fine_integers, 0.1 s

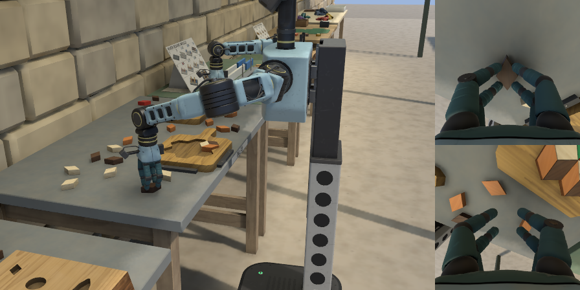R 392 -389 115, 0 0 -100, 44 -90 0, 31, tips 18 -23 131, 19 24 131, -19 24 131, -19 -24 131. L 435 364 30, 0 0 -100, 62 -79 0, 15, tips 18 15 132, 19 -17 132, -19 -16 132, -19 15 131. Base. Camera -93 1655 672, 22 -91 -35, -97 -23 -1
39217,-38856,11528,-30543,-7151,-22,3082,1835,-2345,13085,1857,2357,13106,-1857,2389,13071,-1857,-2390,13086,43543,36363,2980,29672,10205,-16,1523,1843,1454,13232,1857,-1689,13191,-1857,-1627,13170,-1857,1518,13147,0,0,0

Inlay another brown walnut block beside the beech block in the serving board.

39224,-38849,11525,-30534,-7149,-22,3124,1840,-2406,13112,1857,2403,13133,-1857,2437,13094,-1857,-2379,13106,43535,36379,2919,29672,10210,-32,86,1844,764,12921,1857,-700,12797,-1857,-736,12775,-1857,692,12860,0,-1,0
